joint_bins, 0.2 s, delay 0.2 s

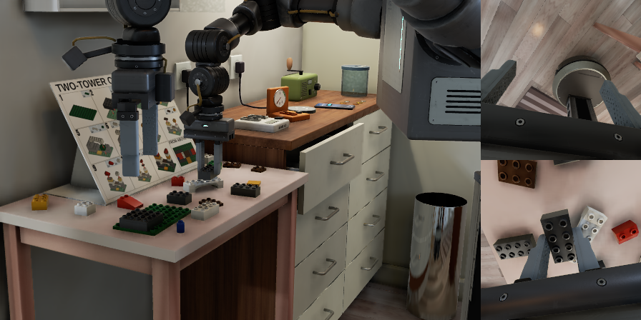R joints 95 41 -115 105 -68 -2 -101, 494 -307 62, 0 0 -100, 96 -27 0, 30. L joints 122 39 -123 106 -72 21 152, 515 320 239, 0 0 -100, 0 -100 0, 110. Torso joints 718. Base. Camera 327 1155 441, 6 -97 -24, -100 -7 1

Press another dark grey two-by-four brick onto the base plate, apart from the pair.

128 103 128 107 130 137 136 1 128 128 128 128 128 128 128 255 128 128 128 128
